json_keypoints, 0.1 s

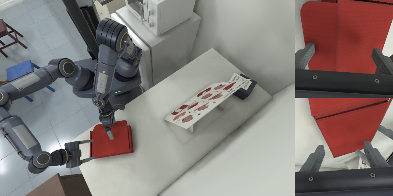R 529 -105 135, -16 61 -77, -97 5 24, 75. L 435 5 84, 49 -4 -87, 87 -7 49, 110. Base. Camera 670 210 920, -41 3 -91, 21 97 -6
{"right": {"points": [547.7, -178.1, 227.8, 574.7, -107.1, 123.5, 483.0, -102.0, 146.2]}, "left": {"points": [376.4, 10.8, 189.1, 491.2, 0.7, 116.1, 378.4, 10.1, 52.7]}, "base": [0.0, 0.0, 0.000]}

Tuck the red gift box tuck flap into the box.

{"right": {"points": [569.2, -175.2, 214.3, 584.5, -98.8, 111.5, 497.0, -92.2, 146.9]}, "left": {"points": [377.8, 10.7, 187.6, 493.5, 0.6, 116.1, 381.3, 9.8, 51.2]}, "base": [0.1, -0.1, 0.000]}
